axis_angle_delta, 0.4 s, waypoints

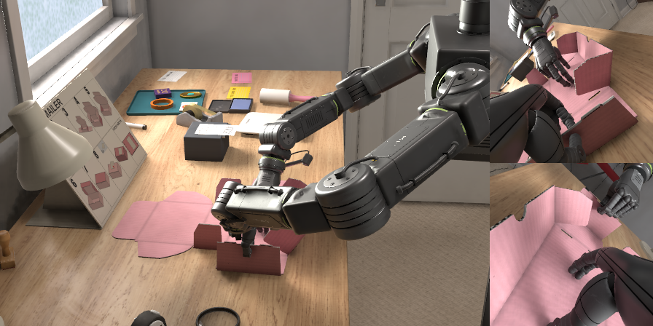R 461 -23 764, 1 1 -100, 18 98 1, 68, tips 13 -1 105, 20 80 105, 5 80 105, -8 34 56, -18 33 50. L 471 174 803, 1 -7 -100, -7 99 -7, 0, tips 14 -25 91, 17 -37 89, 6 -37 54, -8 -34 49, -18 -34 44. Base. Camera 227 1391 1590, 18 -89 -43, -98 -19 -2

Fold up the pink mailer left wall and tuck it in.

right position: -0.1 -0.1 -1.5; rotation: -0.71 0.70 0.09 1.2; gripper: 7.0; thumb: 0.0 0.3 0.0; index: 0.0 0.0 0.0; middle: 0.0 0.9 0.2; ring: 0.0 0.0 0.0; little: 0.0 0.0 0.0
left position: 0.2 -0.8 2.2; rotation: 1.00 0.09 0.01 3.9; thumb: 0.2 -1.0 -0.6; index: 0.2 0.9 -0.7; middle: 0.0 0.0 -0.1; ring: 0.0 -0.1 -0.1; little: 0.0 0.0 -0.1
base: 0.0 0.0 0.0
